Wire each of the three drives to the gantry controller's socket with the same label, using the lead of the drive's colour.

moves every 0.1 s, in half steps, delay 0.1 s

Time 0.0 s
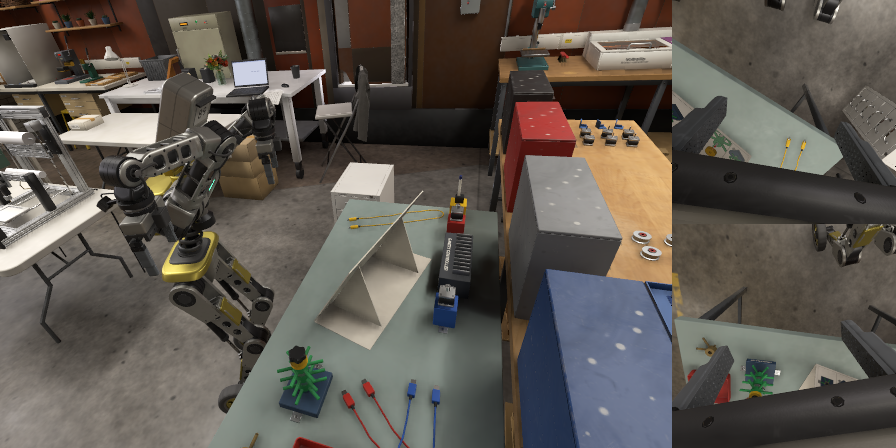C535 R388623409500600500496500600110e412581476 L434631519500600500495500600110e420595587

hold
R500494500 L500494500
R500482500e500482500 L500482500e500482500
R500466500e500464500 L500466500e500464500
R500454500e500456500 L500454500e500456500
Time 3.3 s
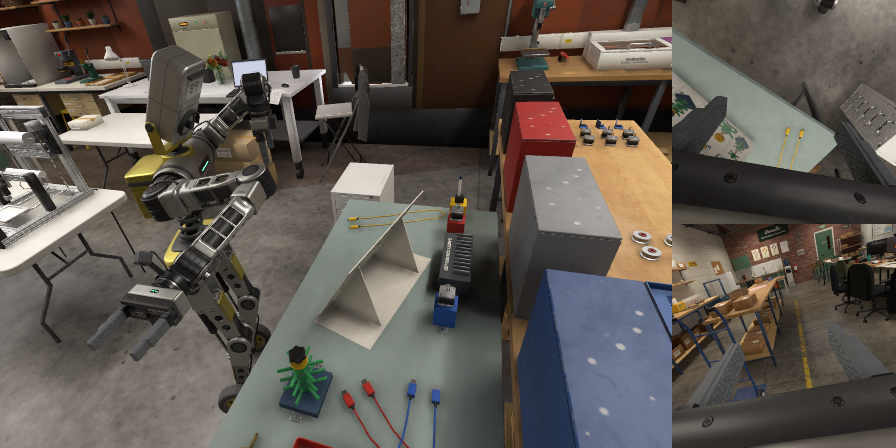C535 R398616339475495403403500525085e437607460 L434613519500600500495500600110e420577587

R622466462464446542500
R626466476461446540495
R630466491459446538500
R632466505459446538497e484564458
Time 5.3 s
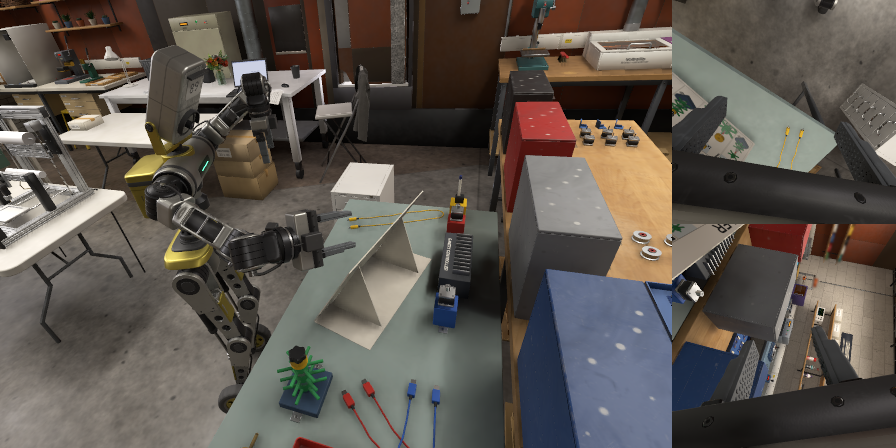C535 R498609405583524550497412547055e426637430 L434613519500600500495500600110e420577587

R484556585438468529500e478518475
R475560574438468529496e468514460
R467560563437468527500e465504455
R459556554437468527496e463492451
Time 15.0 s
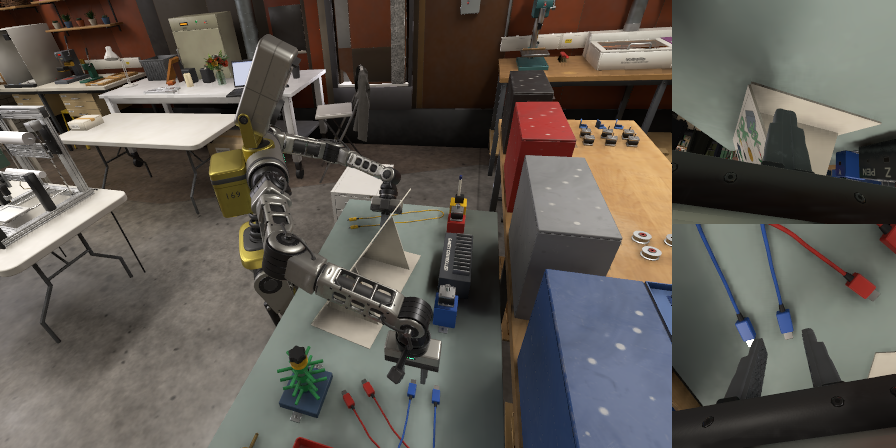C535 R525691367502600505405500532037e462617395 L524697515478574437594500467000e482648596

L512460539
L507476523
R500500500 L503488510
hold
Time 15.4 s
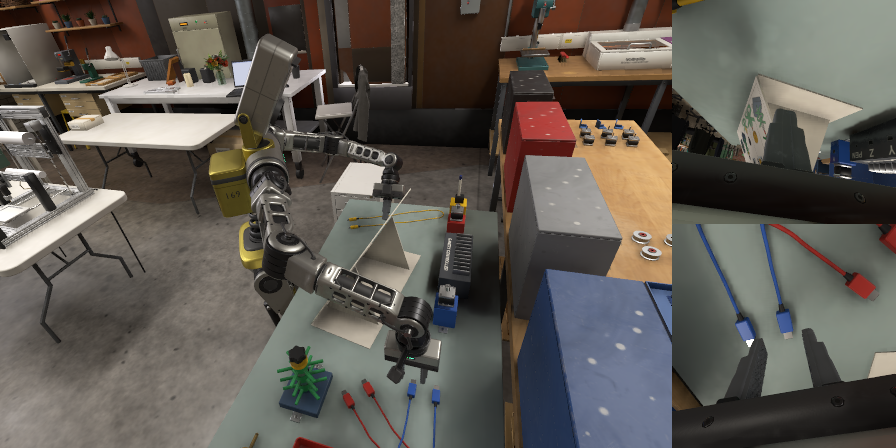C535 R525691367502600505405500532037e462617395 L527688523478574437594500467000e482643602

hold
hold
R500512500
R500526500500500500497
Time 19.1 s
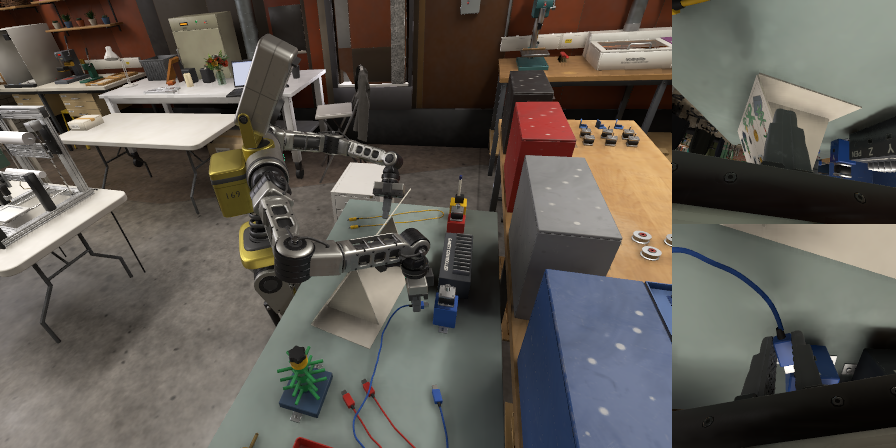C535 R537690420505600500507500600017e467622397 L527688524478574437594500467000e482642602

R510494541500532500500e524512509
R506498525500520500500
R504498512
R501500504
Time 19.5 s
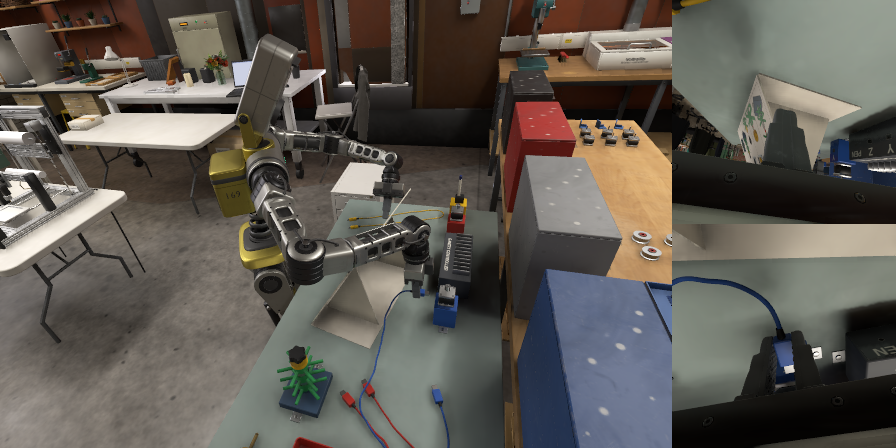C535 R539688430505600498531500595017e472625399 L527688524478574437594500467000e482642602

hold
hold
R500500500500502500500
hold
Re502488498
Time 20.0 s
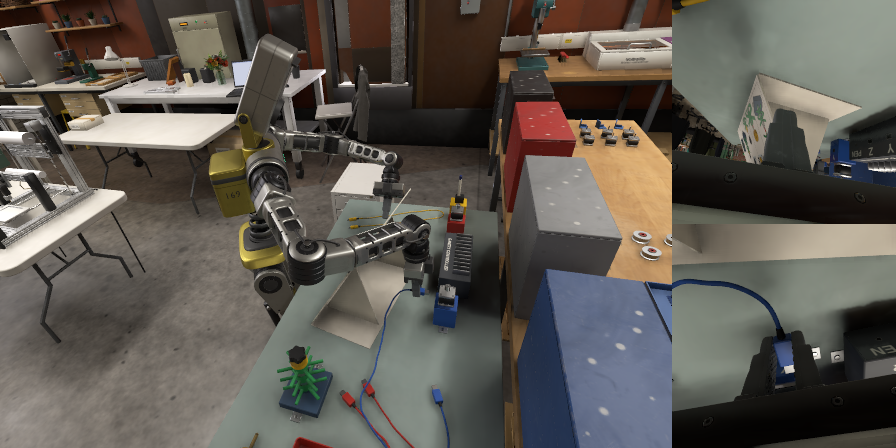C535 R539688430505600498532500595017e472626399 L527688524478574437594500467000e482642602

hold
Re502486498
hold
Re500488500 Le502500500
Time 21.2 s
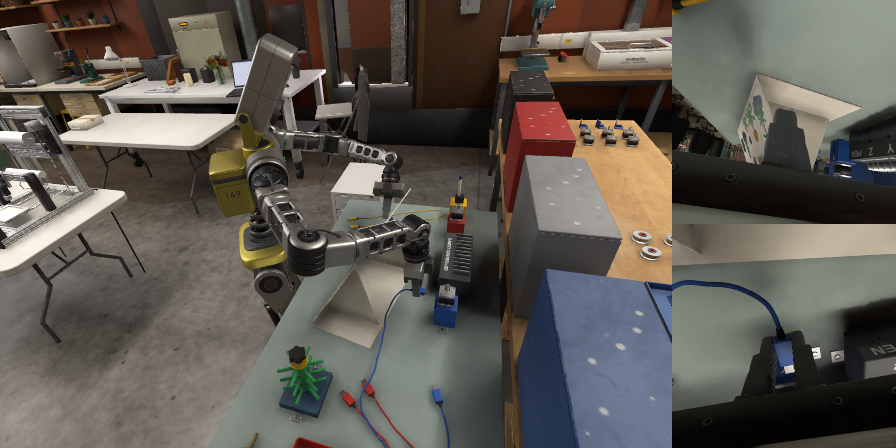C535 R539688430505600498532500595017e473619399 L527688524478574437594500467000e482642602

Re502486502 Le500502500
hold
Re500488502
hold
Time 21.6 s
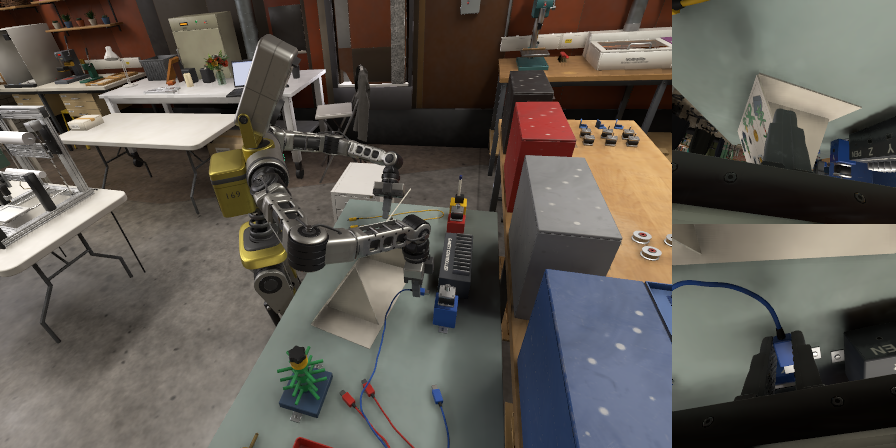C535 R539688430505600498532500595017e474617400 L527688524478574437594500467000e482643602

hold
hold
hold
R500510500
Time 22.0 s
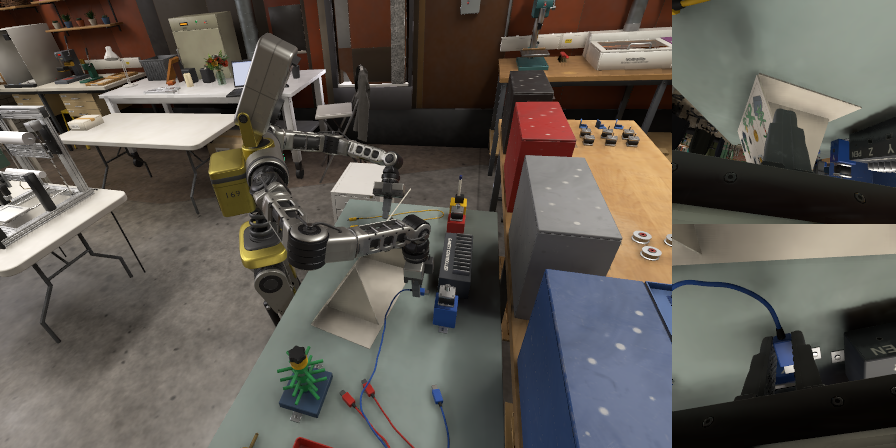C535 R539689430505600498532500595017e474616400 L527688524478574437594500467000e482642602

R500524500
R500538498 L500500500
R500544498
R500540500
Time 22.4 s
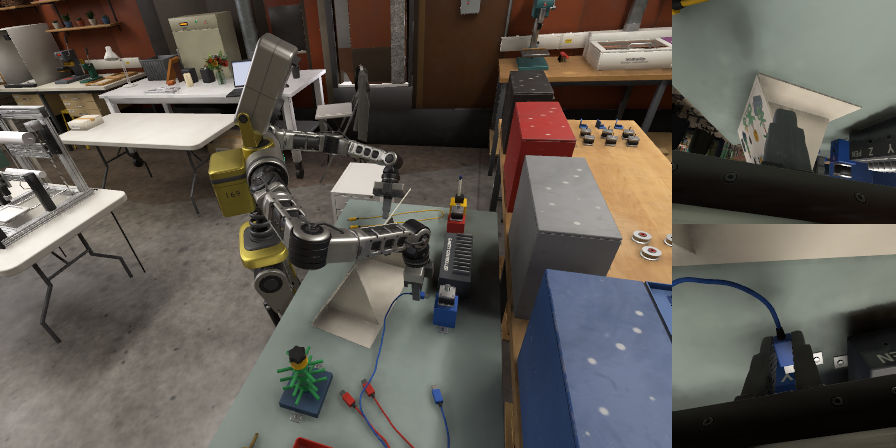C535 R539693430505600498533500595017e475616400 L527688524478574437594500467000e482642602

R500528500e504508501
R500514500e500510498
hold
hold
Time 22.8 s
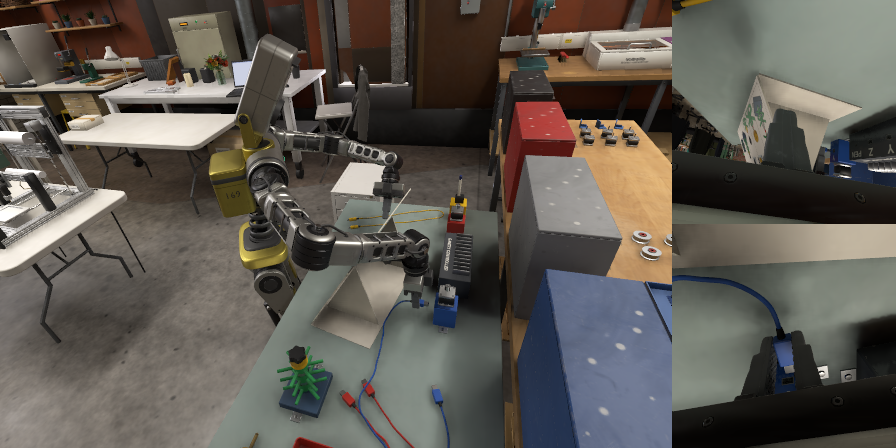C535 R539700430505600498532500595017e477618401 L527688524478574437594500467000e482643602

hold
R501502494
R504504487502500502500
R508504487
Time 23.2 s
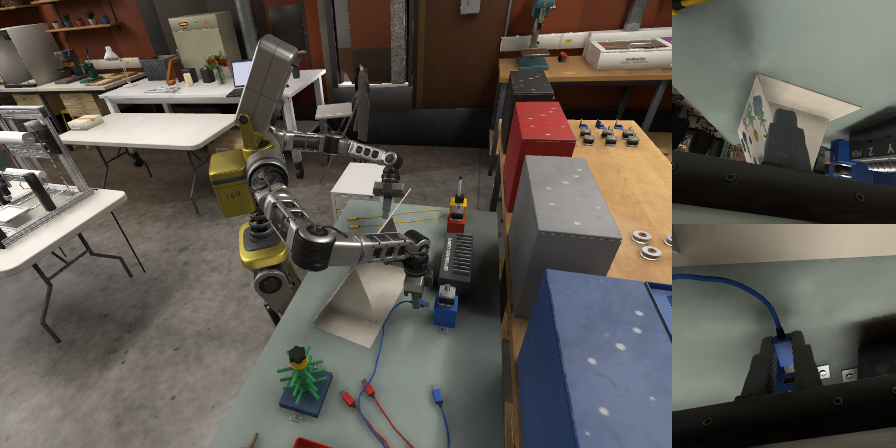C535 R539700429505600498532500595017e477618401 L527688524478574437594500467000e482643602

R511502490
R511500494
R512500496
R512500496
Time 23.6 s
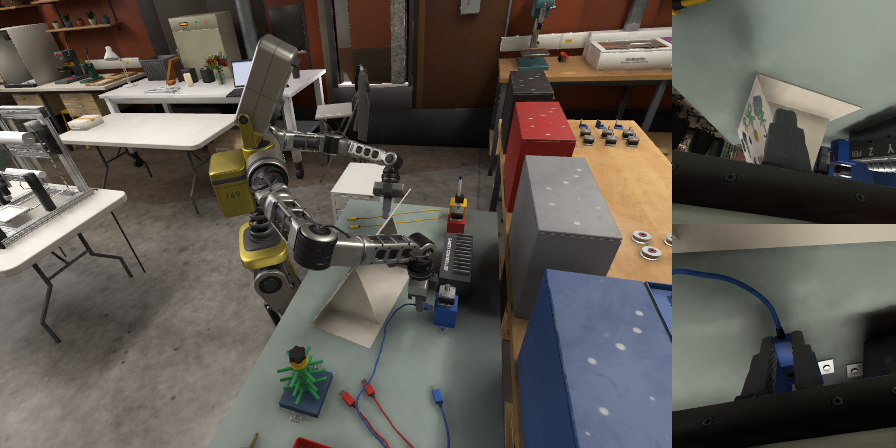C535 R542700427504600499533499595017e478618401 L527688524478574437594500467000e482643602

R510500497
R512500496
R514498496
R518498495
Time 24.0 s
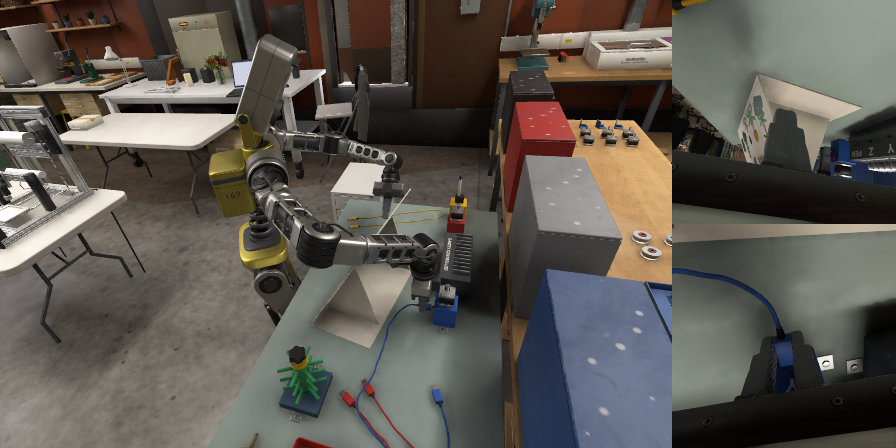C535 R543701427503600499533500595017e480618402 L526688524478574437594500467000e482643602

R521500493497500494500
R521500493
R525500492499502492500
R529500492499502492500
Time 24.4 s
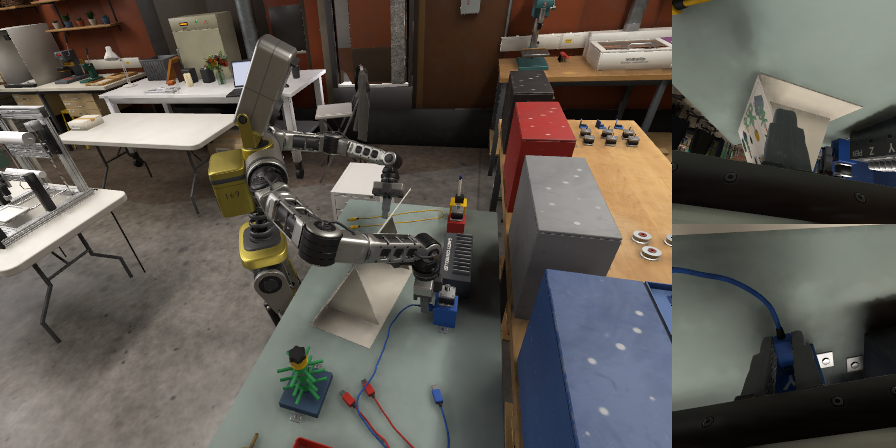C535 R544701426503600499532500595017e481618403 L526688524478574437594499467000e482643602

R529500490499500490500
R523498493
R521498493
R516498496499500496500
R508498497500500498500
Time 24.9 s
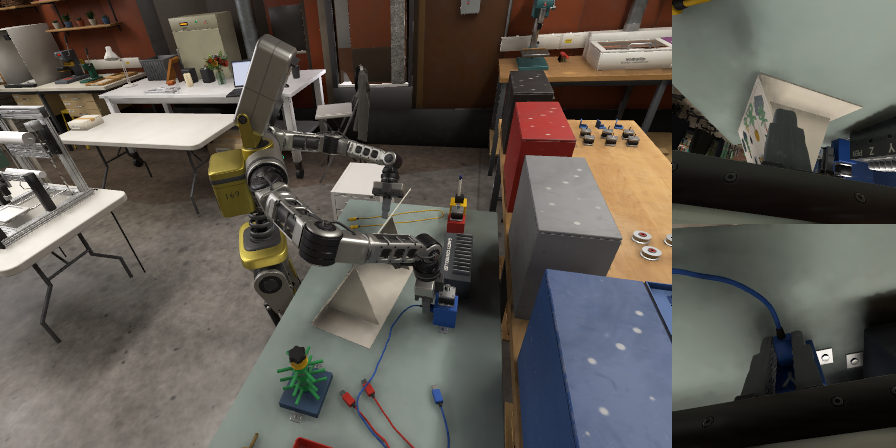C535 R546701426505600499533500595017e481618403 L526688524478574437594500467000e482643602

R502498500500500500500
R496498503500500502500
hold
R496498503
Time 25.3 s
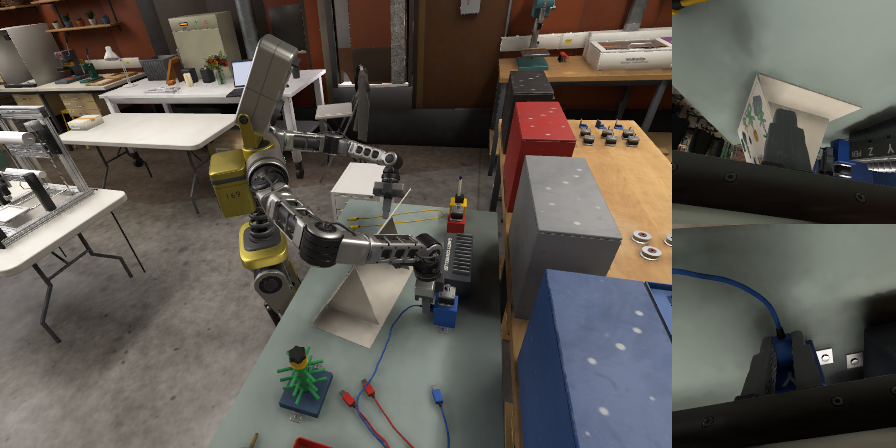C535 R546701426504600499533500595017e481618403 L527688524478574437594500467000e482643602

hold
hold
R496498503500500502516
hold
hold
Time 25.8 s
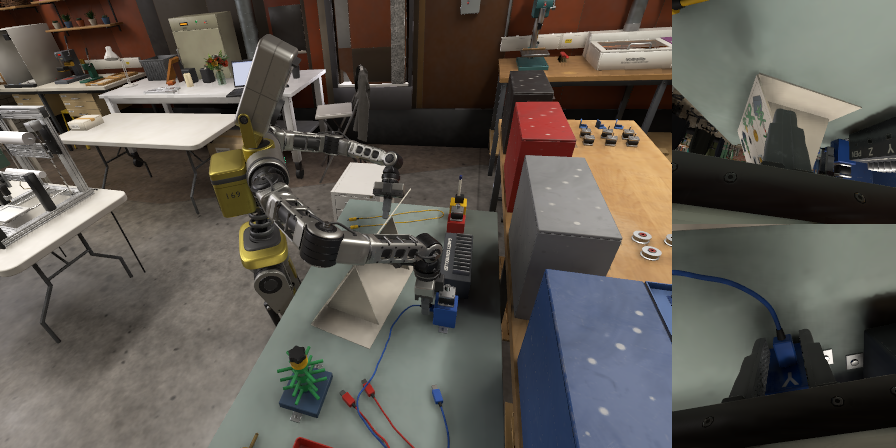C535 R545701426503600499533500595033e481618403 L527688524478574437594500467000e482643602

hold
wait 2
R496486501 L494498515504500499500
R490472499500498498500 L487494534508500497500
R482460488500482498500 L475488562512500496500
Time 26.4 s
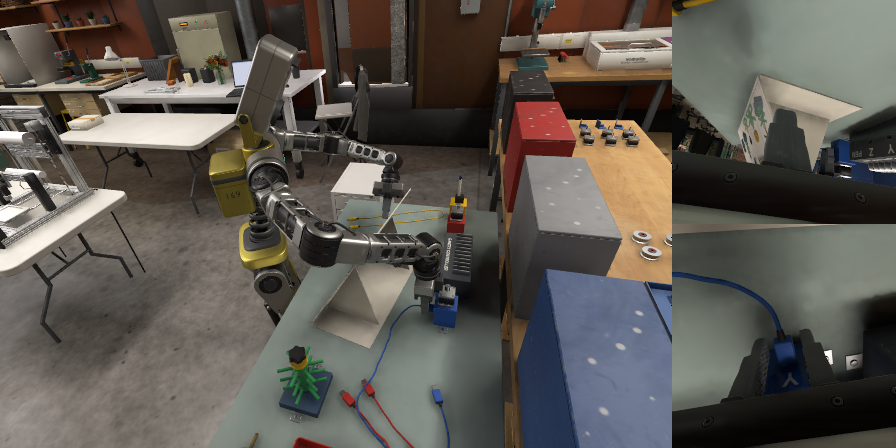C535 R545699426503600499533500595033e480618403 L526688525478575438594500467000e481642603

R474454473500464498497 L467484590517498493500e469470575
R466462459499448496500 L459480609521498493500e456460587
R460474447499436496500 L453478618523500493500
R459482439501430496500 L453476622525500492500
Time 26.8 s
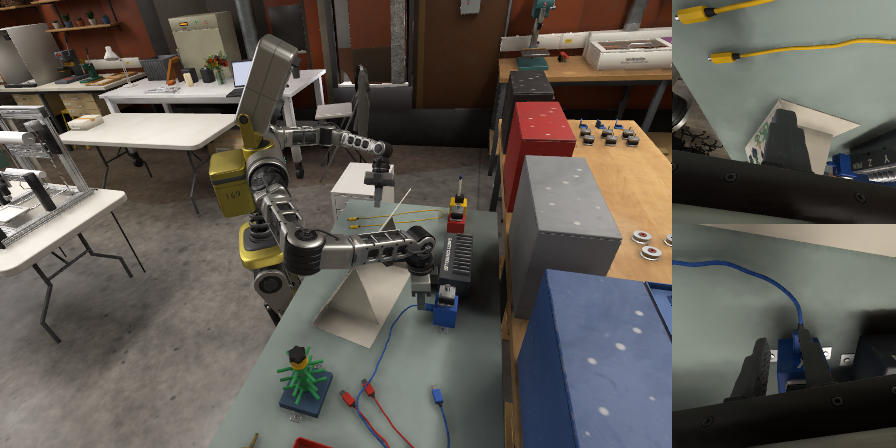C535 R539691421506600500508500600030e470619398 L519684543483583447595499468000e474637619

R458488437501428496500 L453476624525500492500
R458494437501428496500 L454476626525500494500e427462567
R457498440501428496497 L454476626525500494500e424460560
R457502440501428496500 L453476624525500492500
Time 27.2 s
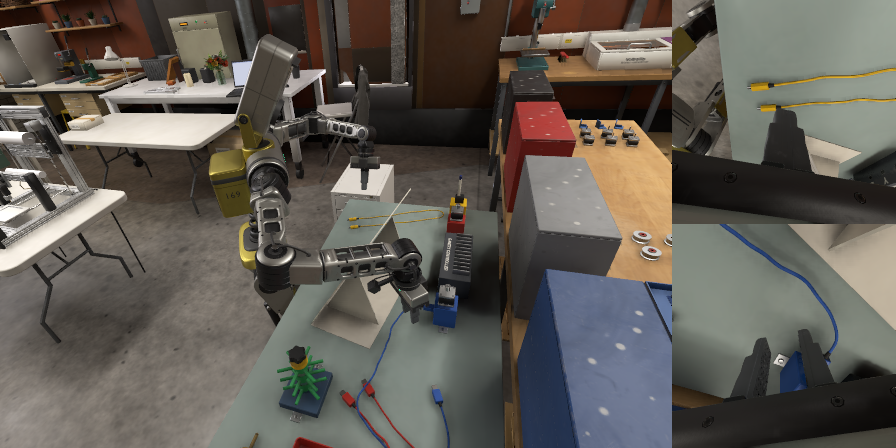C535 R530688407508600505456499590030e455623394 L509679570488592463595499468000e459629635

R457504440503426495500 L453474624525500492500
R455506440504426497500 L453472624525500492500
R453506440504428497500e472512500 L455470624525500492500
R453506440504428497500e476514501 L458468613525502494500
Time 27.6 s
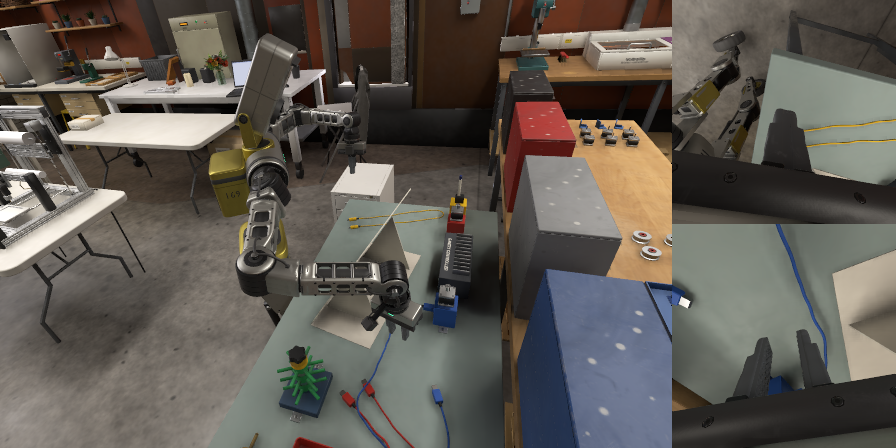C535 R520688394507599512416499554027e445625393 L499673597495598481595499469000e440623646

R453508440504428497500 L464466598523504495500
R453510440504426499500 L474474571518502495500
R453508442504428499500 L484482543512502496500
R458506446504434501500 L493492519
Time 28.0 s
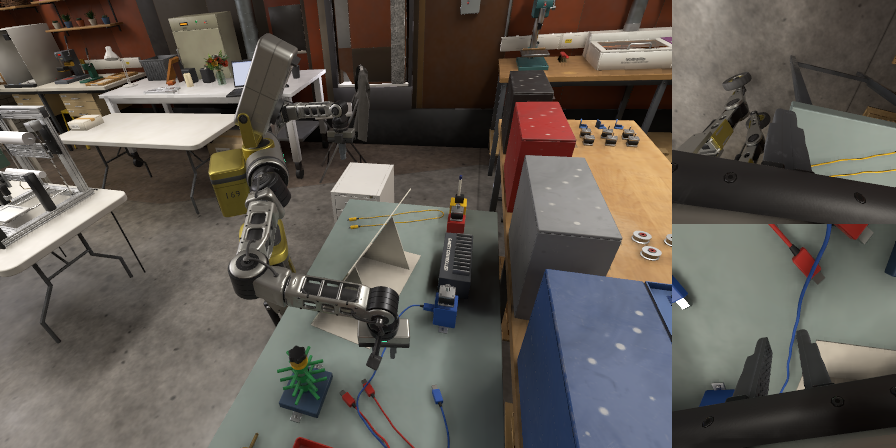C535 R510690381500598518400500502027e442627393 L491667618499600497595500468000e425619649

R463506451504440501500
R472506464502456500500 L502500500
R483504478500474500500
R490502489500488502500 L500500500
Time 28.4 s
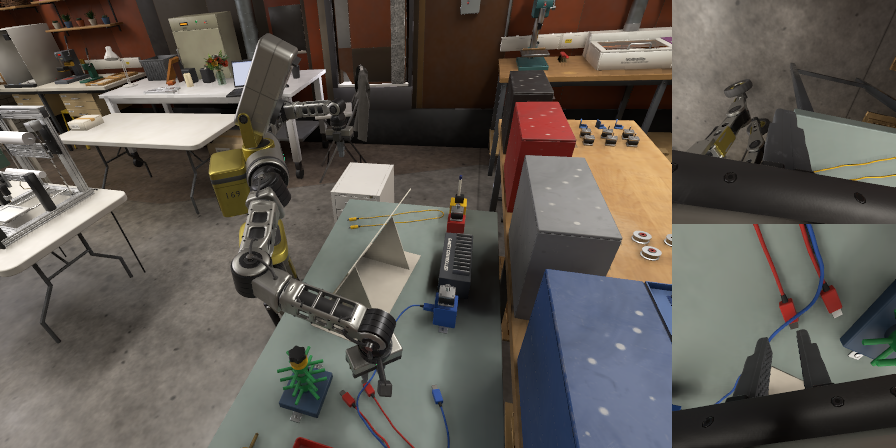C535 R502691370492598519408501461027e443626393 L490666621500600500594500467000e424619649

hold
hold
hold
R496506511
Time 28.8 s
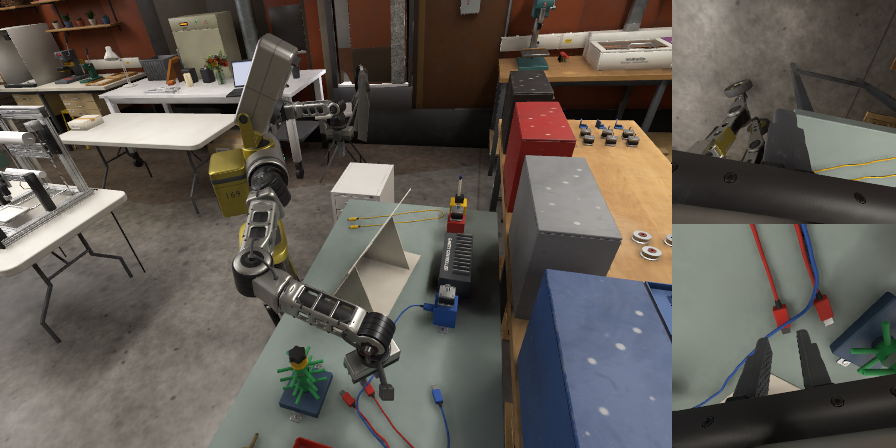C535 R501691369490598519410500456027e444625393 L490666621500600500594500467000e424619649

R491514522e480510501 L500500500502500500500
R483526537500498498500e464518503
R477534548
R480536541500498500500
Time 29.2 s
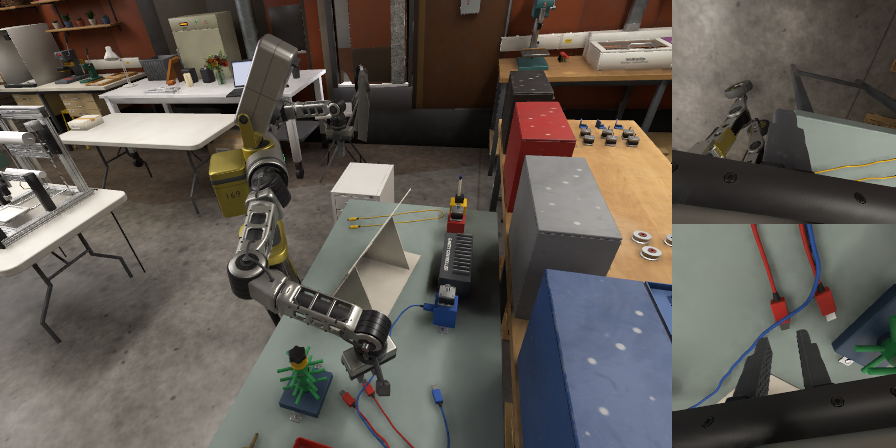C535 R499695374491598519411500455027e439628393 L490666621500600501594500467000e424619649

R488536526
R496536513
R499534504
R501526496
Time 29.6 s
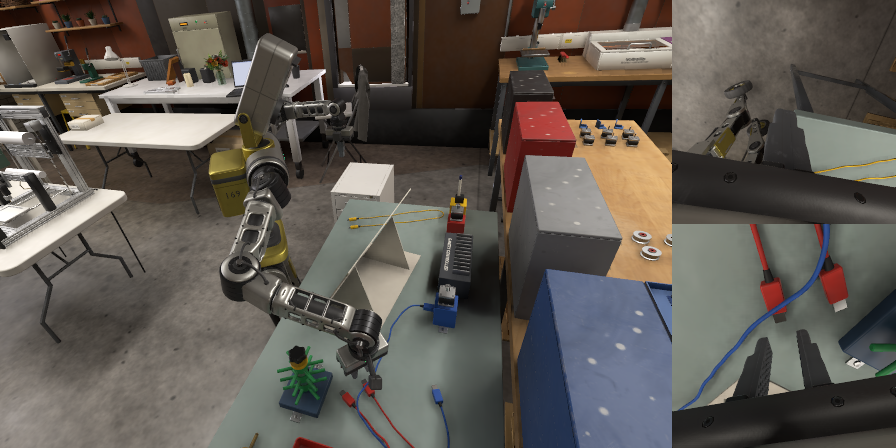C535 R495703380490598519411500454027e436629394 L490666621500600501594500467000e424619649

R505520491
R508512487
R510504482
R509500480
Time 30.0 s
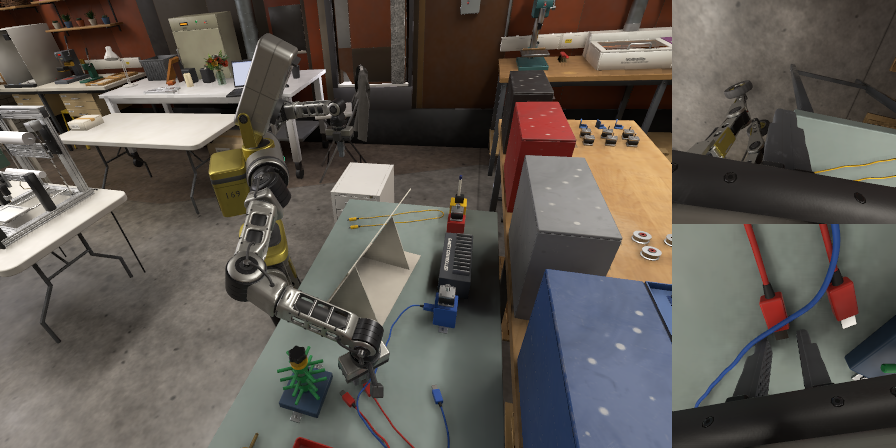C535 R496707378490598519411500454027e439629393 L490666621500600501594500467000e424619649

R509500480
R511500480
R509500480
R510500482
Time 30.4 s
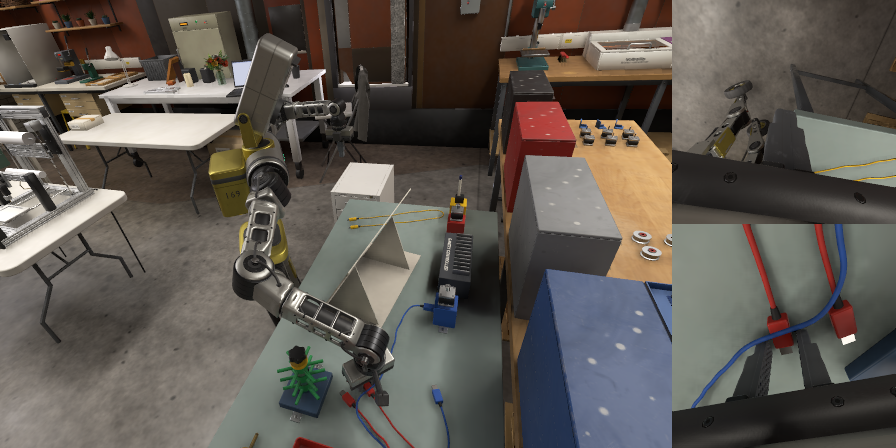C535 R499707374490598519411500454027e443628393 L490666621500600501594500467000e424619649

R508500485
R504500489
hold
hold
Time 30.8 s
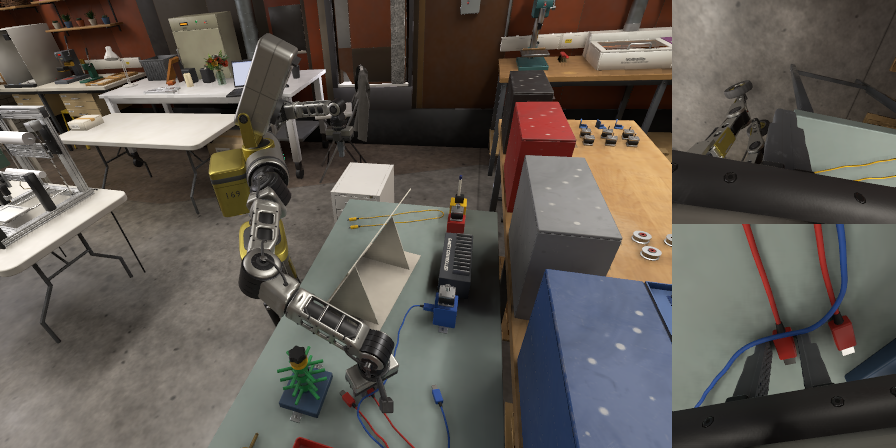C535 R500707371490598519411500454027e447627393 L490666621500600501594500467000e424619649

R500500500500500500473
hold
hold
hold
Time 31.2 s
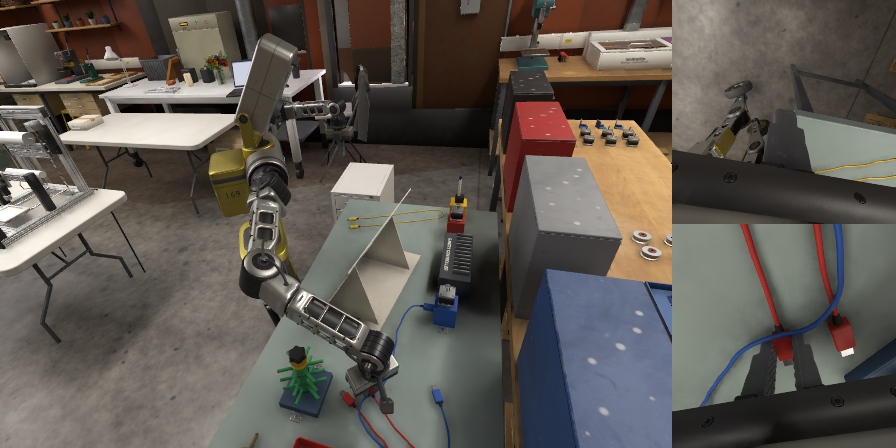C535 R500707371490598519411500454017e447627393 L490666621500600501594500467000e424619649

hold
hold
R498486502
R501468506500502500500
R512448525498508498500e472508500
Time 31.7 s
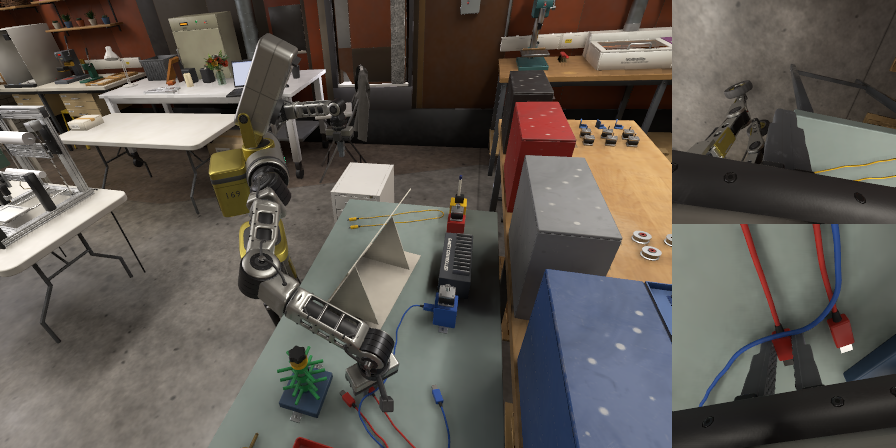C535 R500705371491598519411500454017e446627393 L490666621500600501594500467000e424619649

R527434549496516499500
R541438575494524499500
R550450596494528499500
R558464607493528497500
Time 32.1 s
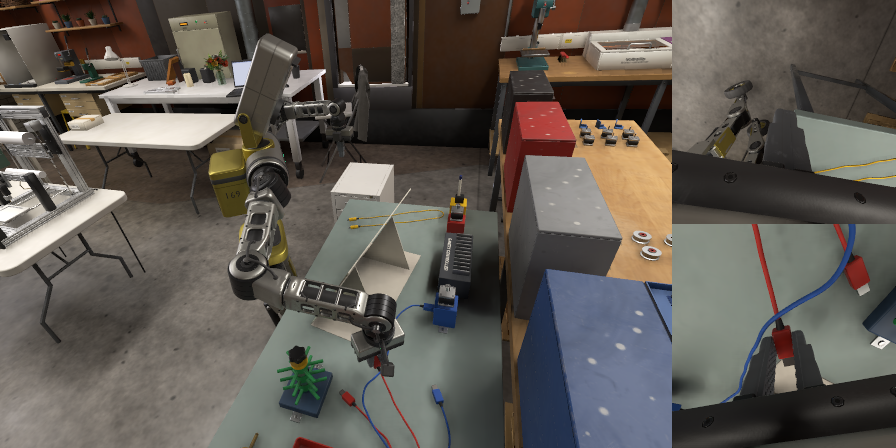C535 R507692384494599516406500467018e441628393 L490666621500600501594500467000e424619649

R558476609492530497500
R559484611494530499500
R559490613494530499500
R557498613492530499500
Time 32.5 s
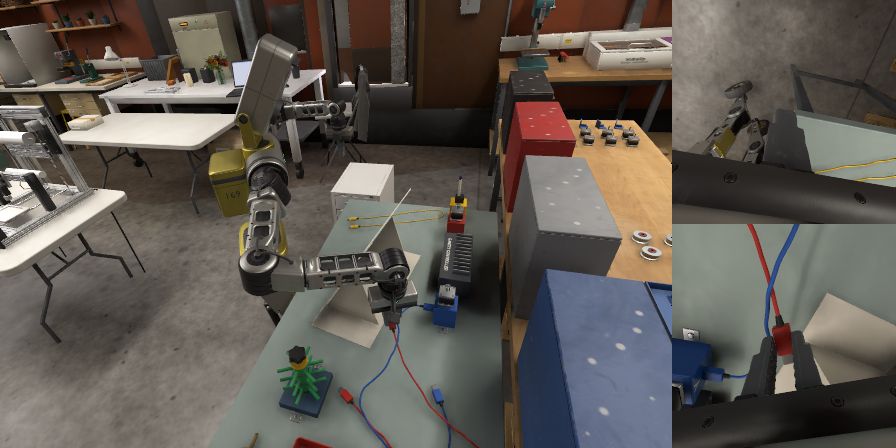C535 R520687408499599510401500488017e447625393 L490666621500600501594500467000e424619649

R555502613492530499500
R555504613494530499500
R555508611494530501500
R555510611494530501500e608472551
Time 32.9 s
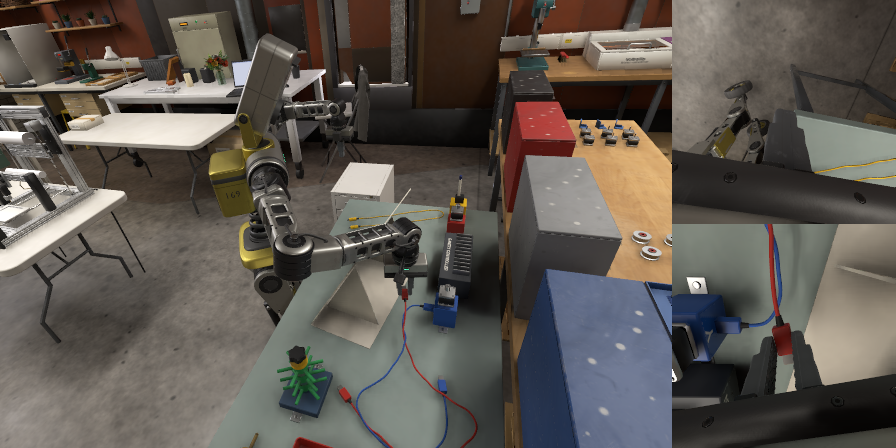C535 R532688433500600504401500511017e466619396 L490666621500600501594500467000e424619649

R555508613492530501500e610470563
R555506613492530501500e608474577
R553508612494530501500e600482587
R552506608494528501500
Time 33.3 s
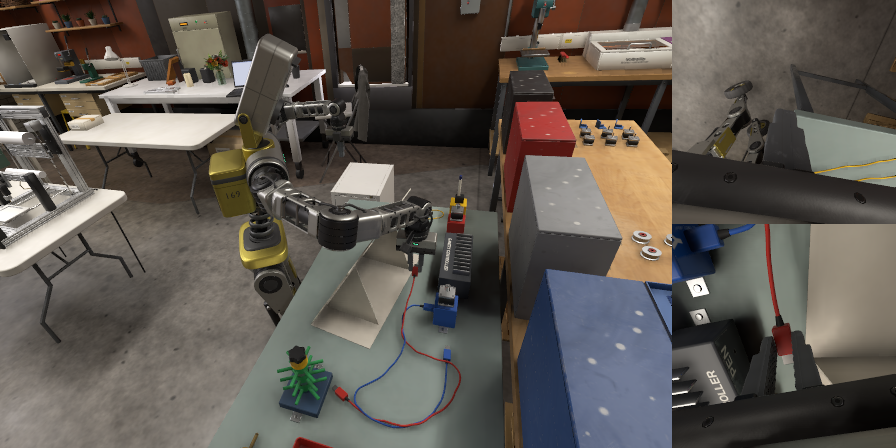C535 R544690458499600498405500533017e490614410 L490666621500600501594500467000e424619649

R550506604494526503500
R550506604494528503500
R550506604496528501500
R548504604496530501500
